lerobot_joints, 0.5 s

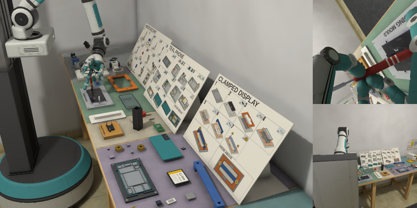R joints 5 41 128 -71 62 60, 375 -240 109, -26 -81 -52, 96 -15 -25, 7, tips 0 -13 131, 90 -29 145, 5 9 132, -8 7 131, -90 -29 145. Torso joints 680. Base. Camera 463 -1791 747, 14 88 -46, 99 -16 -1
{"j1.pos": 5.4, "j2.pos": 40.9, "j3.pos": 127.6, "j4.pos": -71.5, "j5.pos": 61.6, "j6.pos": 60.4, "grip.pos": 4, "thumb_x.pos": 0.0, "thumb_y.pos": -12.5, "thumb_z.pos": 131.2, "index_x.pos": 89.5, "index_y.pos": -29.4, "index_z.pos": 145.0, "middle_x.pos": 5.3, "middle_y.pos": 8.8, "middle_z.pos": 131.7, "ring_x.pos": -8.4, "ring_y.pos": 7.4, "ring_z.pos": 131.2, "little_x.pos": -89.5, "little_y.pos": -29.5, "little_z.pos": 145.0, "t1.pos": 680.2, "forward.pos": 0.0, "left.pos": 0.0, "turn_left.pos": 0.0}

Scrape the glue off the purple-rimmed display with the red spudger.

{"j1.pos": 6.8, "j2.pos": 40.3, "j3.pos": 126.4, "j4.pos": -70.6, "j5.pos": 60.0, "j6.pos": 53.5, "grip.pos": 0, "thumb_x.pos": 0.0, "thumb_y.pos": 0.6, "thumb_z.pos": 122.6, "index_x.pos": 89.3, "index_y.pos": -29.4, "index_z.pos": 145.2, "middle_x.pos": 4.1, "middle_y.pos": -6.7, "middle_z.pos": 119.7, "ring_x.pos": -1.9, "ring_y.pos": -7.9, "ring_z.pos": 115.2, "little_x.pos": -89.3, "little_y.pos": -29.4, "little_z.pos": 145.2, "t1.pos": 680.2, "forward.pos": 0.1, "left.pos": -0.2, "turn_left.pos": 0.0}
